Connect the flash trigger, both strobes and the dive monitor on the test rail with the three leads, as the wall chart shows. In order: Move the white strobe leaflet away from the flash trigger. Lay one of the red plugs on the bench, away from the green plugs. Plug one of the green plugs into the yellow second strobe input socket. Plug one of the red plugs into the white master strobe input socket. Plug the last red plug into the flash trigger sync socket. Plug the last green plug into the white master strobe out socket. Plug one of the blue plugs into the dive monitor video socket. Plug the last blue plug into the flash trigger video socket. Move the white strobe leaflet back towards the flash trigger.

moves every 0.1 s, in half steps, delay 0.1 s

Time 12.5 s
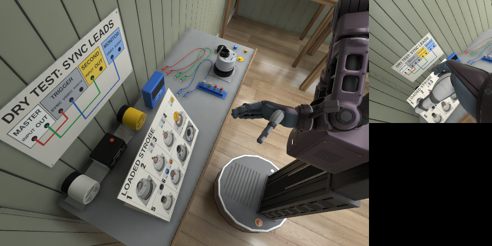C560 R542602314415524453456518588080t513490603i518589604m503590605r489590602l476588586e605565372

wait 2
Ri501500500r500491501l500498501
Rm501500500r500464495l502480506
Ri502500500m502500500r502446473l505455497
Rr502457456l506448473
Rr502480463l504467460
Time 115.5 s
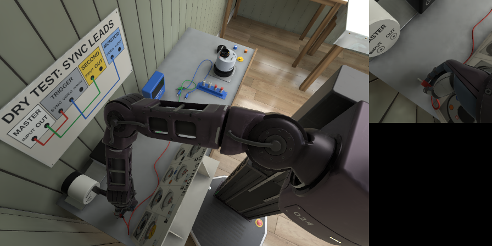C560 R448700272467570437530571564007t511529604i519549605m504549605r491536547l482535543e471596315

R452498521
R442498527501502498500
R442500527
R448500524
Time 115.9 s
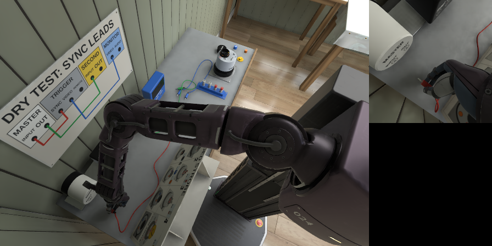C560 R439700276467571438531571564007t511529604i519549605m504549605r491536547l482535543e471597314

R460498519
R472498514
R484498507
R491498504
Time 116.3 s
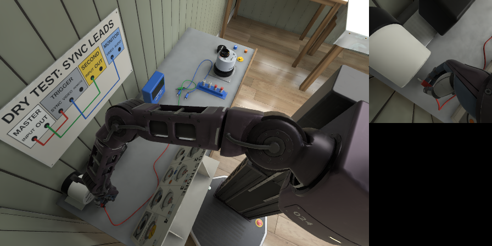C560 R429700281467571438532570564007t511529604i519549605m504549605r491536547l482535543e472599313

hold
hold
hold
R497498501
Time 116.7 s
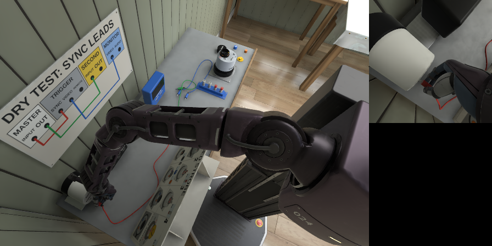C560 R428700282467571438531570564007t511529604i519549605m504549605r491536547l482535543e472600313

R495498502
R494500503t503519493i498489496m500489495
R494500503
R494498503
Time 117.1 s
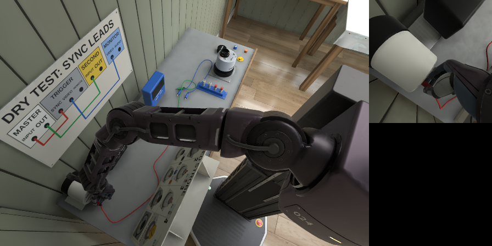C560 R426700282467571438531570564007t512529605i519549605m504549605r491536547l482535543e472601313

R494498503
R496498503
hold
hold
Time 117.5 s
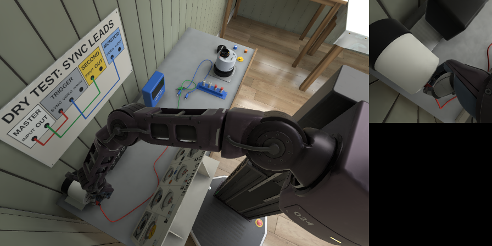C560 R425700283467571438531570564007t511529605i518549605m504549605r491536547l482535543e472602312

R497498501
R494498503
R491498504
R491498504
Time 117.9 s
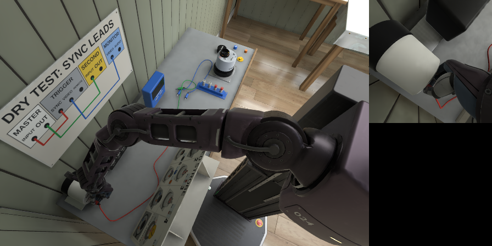C560 R424700283467571438531570564007t511529605i518549605m504549605r491536547l482535543e472602312

hold
R495498502499502502500
hold
hold
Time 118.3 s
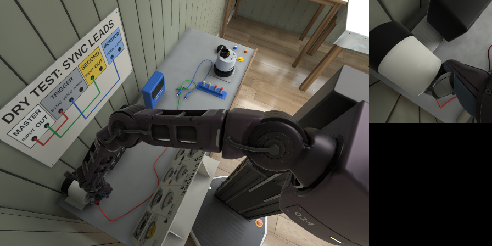C560 R424700283467571437532571563007t510529605i518549605m504549605r491536547l482535543e473603312

R500498500t505521492i500490496
R504498497t503516494i500492497m500492496
Rt501506499i500497499m500497499
Rt499499500i499501500m500501500
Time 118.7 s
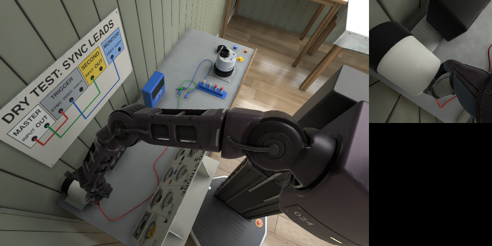C560 R424700283467571437532571563007t511528605i519549605m504549605r491536547l482535543e472602312

Rt499497500i499503500m500503500
Rt500496500i500505500m500505500
Rt501495499i500507500m500506500r500499503l500498502
Rt502497500i501504500m501504500l500499502
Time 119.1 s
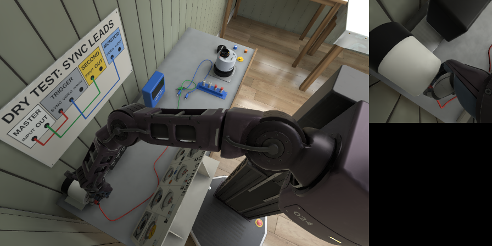C560 R424700283467571437532571563015t510525605i518553605m504553605r491536547l482535543e472602312

Ri501502500r500498506l501498505
Rl501499503
Ri501500500r500500503
Rr500500502l500499502
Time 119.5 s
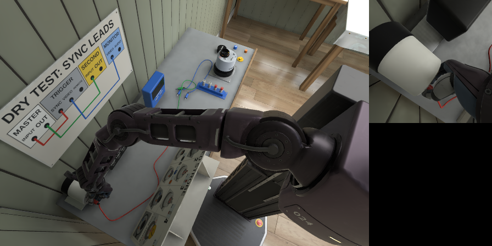C560 R424700283467571437532571563021t512522605i519556605m505556605r492534553l482533547e472602312

Rr500500502l500500501
R504498497499500497500l500500501
R510498494496508491500l500500501
R516500491493516484500r500500501
R519500490490518481500l500500501
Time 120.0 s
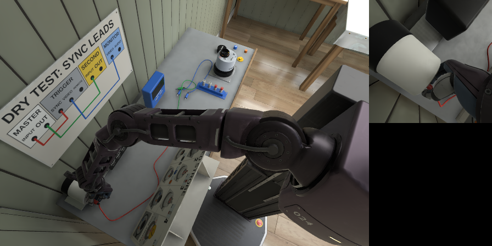C560 R425700282467571437537570560021t512522605i520556605m505556605r492534555l482533549e473603312

R519498490488518480500
R519498490489518478500
R519500490492518482500
R513500493495512488500
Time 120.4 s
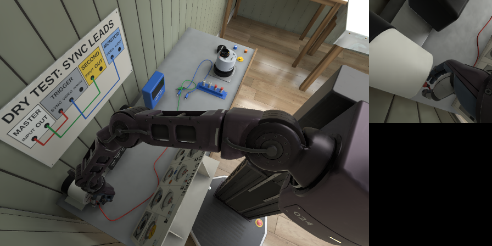C560 R428701281470571436553568550021t512522605i520556605m505556605r492534555l482533550e473604311

hold
hold
Rt501507500i500496500m500495500
hold
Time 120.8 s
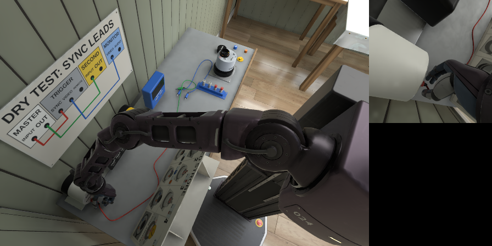C560 R429701280470571436560566545021t512522605i520556605m505556605r492534555l482533550e473605311

Rt501507500i500496500m500495500
Rt500506500i500496500m500495500
Rt500506499i500496500m500495500
Rt500507499i500495500m500495500
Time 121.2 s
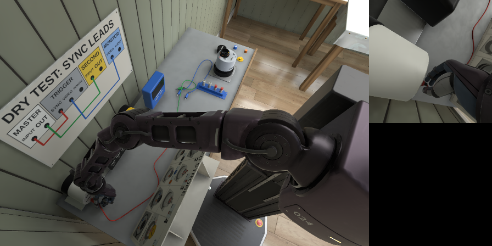C560 R429701280470571436560566546009t513529605i520551605m505550605r492534555l482533550e473605311

Rt500507499i500495500m500494500
Rt500506500i500499500m500495500
Rm500494500
Rt501504499i500499499
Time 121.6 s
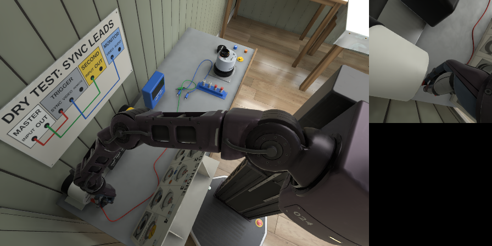C560 R429701280470571436560566546001t512532606i520548606m505544606r492534555l482533550e473605311

Rt501513496i499493498m500495497r500500499
Rt502521492i498489497m499492494r500500497l501501498
Rt502517494i498492498m499494496
Rt502515495
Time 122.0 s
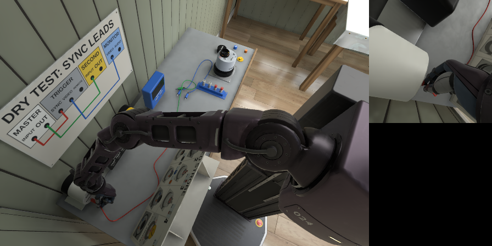C560 R429701280470571436560566546000t511534605i520547606m505543606r492534554l482533549e473605311

Rt502514495r500500498l500500498
Rr500500498
Rr500500498l500500498
Rr500500498l500501498
Rr500500498
Rr500501498l500501498
Rr500501498
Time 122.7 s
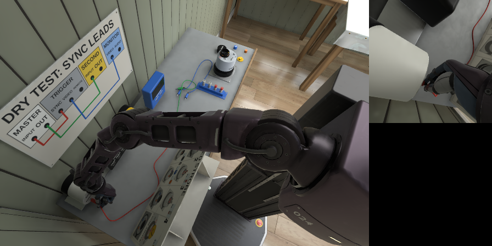C560 R429701280470571436560566546000t511534605i520547606m505543606r492534549l482534545e473605311

R502498496l500501498
R502494496r500501499
R499494497
R496496498r500501499
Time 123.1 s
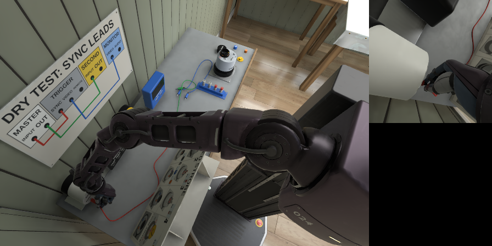C560 R429700280470571436560566546000t511534605i520547606m505543606r492535548l482535543e473605311

R493496501t503515494
R489496503t503517494i498491497m500492496
R487498507t503519492i498489496m500491495
R484498509t504521491i498488495
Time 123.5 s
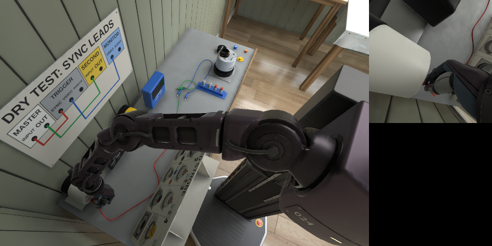C560 R428700280471571436560566546000t511535605i520548606m506542606r492536547l482535542e473605310

R480496512t504523490i498486495m497490494
R477496513t504525489i497485494m497489494
R476498514
R477498513
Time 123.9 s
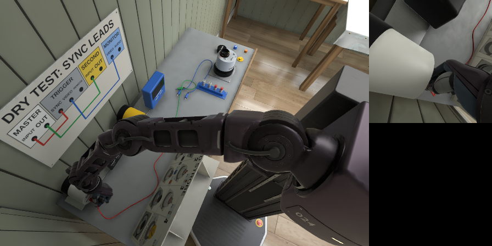C560 R427700280471571436560566546000t510536605i522548607m506543606r492536547l482535542e474607308

R475496512m500488493
hold
hold
hold
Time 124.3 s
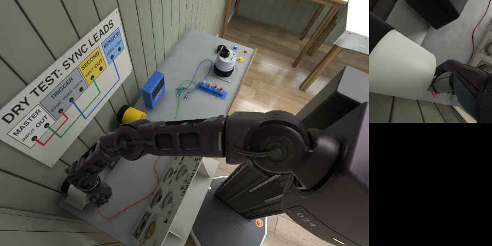C560 R426700281472571436561565546000t509536605i521549607m503543605r492536547l482535542e474609306

R486496508
R494498503
R500498500
R505498498m501488494
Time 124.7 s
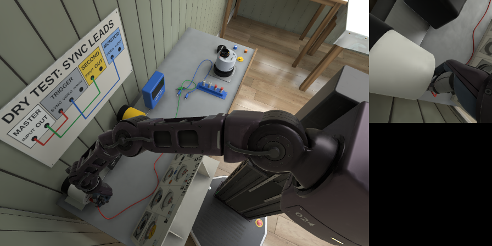C560 R427700281471571436560566545000t509536605i522548606m503543605r492536547l482535542e474607309

R505498498t505515493i497491496m502493496r500500501l501499502
Rt503498498i498502498m501506499r500499505
Rt502487500i499509500m500513500l501497505
Rt502484500i500509499m499515500r500499507l500498506
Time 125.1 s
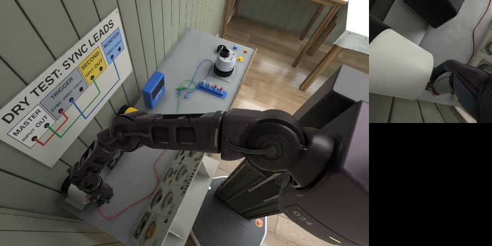C560 R427700280470571436560566545000t512535604i521550606m505545604r492535550l482534544e473606310

Rt500485501i499508500m500512501
Rt500494500i499503500m500504500r500499503
hold
Rt500501500
hold
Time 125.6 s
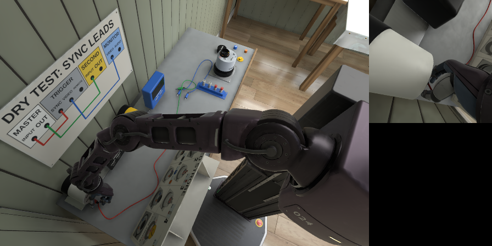C560 R427700280470571436560566546025t513520604i520558606m505558605r492534555l482533550e473606310

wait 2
R504496500
R514486508
R526476514501496503500
R540478506506490510500
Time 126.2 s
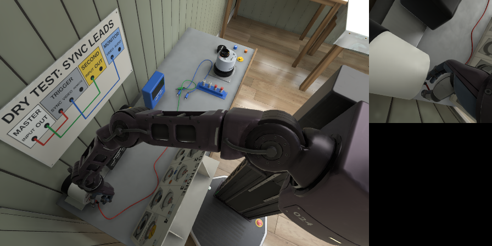C560 R429698282470571436559566546024t513521605i520558606m505558605r492534555l482533550e473604312

R553484495509484516500
R562490484510480519500
R563494480511478522500
R555496480508482518500
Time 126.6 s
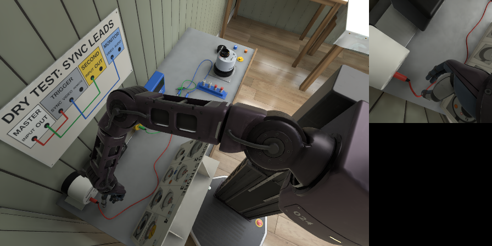C560 R440696280469571437544569557024t513521605i520558606m505558605r492534555l482533550e473594320

R544496483506486515500
R529496489505490512500
R519498494503494506500
R508498498503496504500
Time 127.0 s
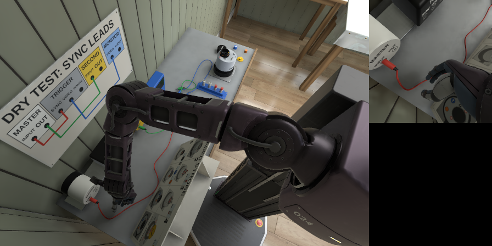C560 R448695278467571437531571563024t513521605i520558606m505558605r492534555l482533550e473592321

R503498499
R503500499500500500500
R503500499
hold
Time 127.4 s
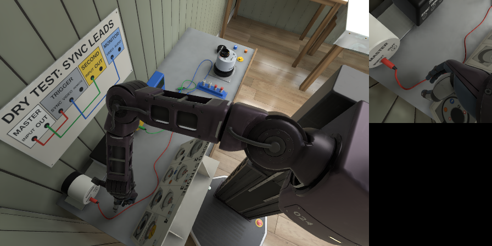C560 R448695278468571437530571564024t513521605i520558606m505558605r492534555l482533550e473592321

hold
R507496504504508497500
R513492509506516494500
R519488515508522490500
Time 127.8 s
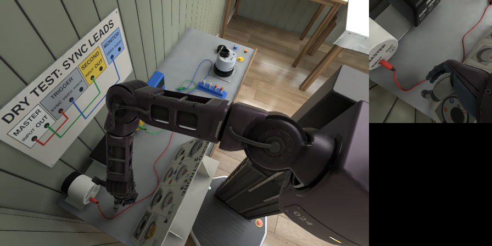C560 R449695278466572440534569564024t513521605i520558606m505558605r492534555l482533550e473592322

R523486520511528488500
R526486523512532486500
R524486522512532486500
R525486521512532486500
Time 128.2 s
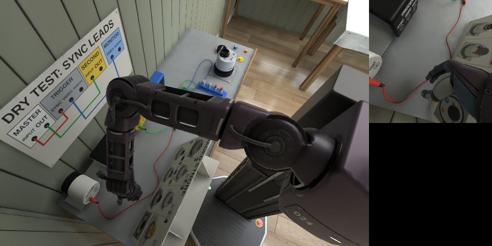C560 R453692284462580453553561560024t513521605i520558606m505558605r492534555l482533550e473589324

R524486522512532486500
R524486522514532487500
R524488522514532487500
R522488521512532486500
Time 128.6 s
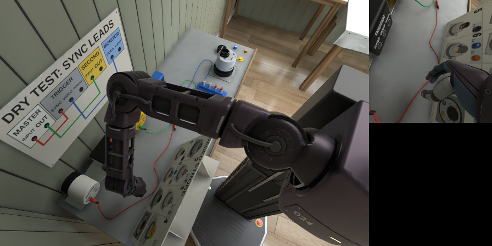C560 R458689289461587470571549550024t513521605i520558606m505558605r492534555l482533550e474587325

R522486521512532486500
R522486521512532486500
R522488521512532486500
R522488521512532486500
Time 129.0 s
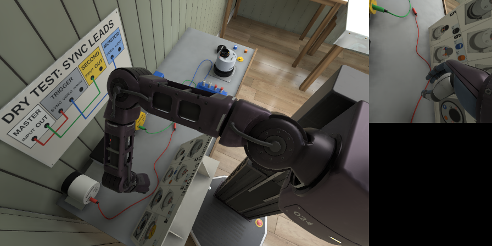C560 R463687295465593488586537534024t513521605i520558606m505558605r492534555l482533550e474586327

R522488521512530486500
R521486523512530486500
R521486523511530488500
R517490519510528490500
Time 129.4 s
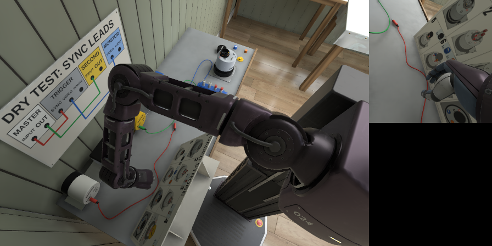C560 R468684300474596503595526516024t513521605i520558606m505558605r492534555l482533550e475585328

R516492513509522491500
R511494509506514494500
R507496504502508496500
hold
